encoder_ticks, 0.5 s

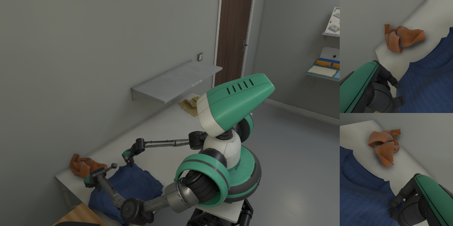R joints 40 11 -45 73 7 -70 48, 588 -70 98, -1 -1 -100, 99 -12 -1, 0, tips 14 31 124, 18 44 123, 6 45 63, -10 43 56, -22 42 51. L joints 51 25 -52 60 46 -50 8, 635 166 102, -1 0 -100, -95 32 2, 9, tips 15 -28 125, 15 -62 127, 6 -43 73, -10 -40 64, -21 -39 59. Torso joints 377. Base. Camera -174 787 1170, 40 -75 -53, -89 -46 -2
2502,2178,1532,2877,2128,1252,2589,0,14,31,124,18,44,123,6,45,63,-10,43,56,-22,42,51,2629,2336,1456,2736,2576,1476,2134,9,15,-28,125,15,-62,127,6,-43,73,-10,-40,64,-21,-39,59,377,0,0,2048

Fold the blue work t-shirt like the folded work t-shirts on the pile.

2502,2178,1532,2877,2128,1252,2589,0,17,52,117,21,27,115,6,45,63,-11,42,56,-22,42,51,2665,2294,1449,2664,2589,1448,2108,30,15,-16,125,15,-78,125,6,-44,74,-10,-40,66,-21,-39,59,377,0,0,2048
